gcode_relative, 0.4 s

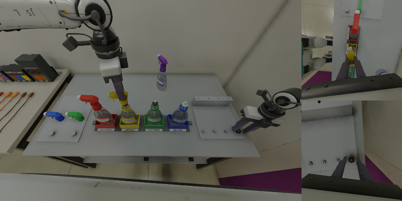R 404 -444 780, 0 0 -100, -20 -98 0, 42. L 422 135 1003, 0 0 -100, 95 30 0, 21. Base. Head 3 52. Camera 145 4 1324, 61 4 -79, 6 -100 0

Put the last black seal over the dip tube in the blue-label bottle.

T1 G91 G1 X-0.3 Y0.3 Z-3.7 A0.0 B-0.2 C0.0 S19.9
T2 G91 G1 X-0.1 Y-0.8 Z-22.8 A0.0 B0.0 C0.0 S0.0
